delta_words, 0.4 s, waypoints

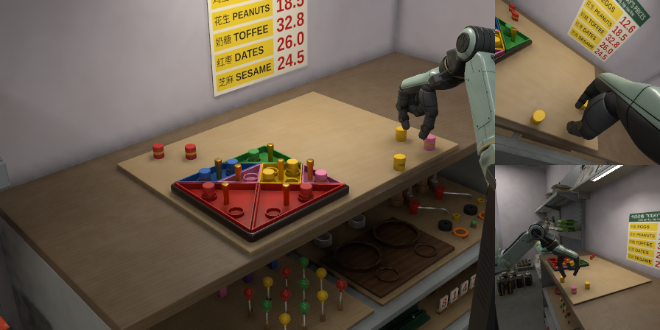R 357 639 1379, -3 100 4, -51 -5 86, 20, tips 19 29 149, 20 84 150, 8 52 90, -13 48 80. Base. Camera 726, -2 46 89, 100 4 0

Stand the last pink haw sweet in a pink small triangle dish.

R right 49 down 17 away 37 cw 9 open 1t500500500i500500500m500500500r500500500 B500500500
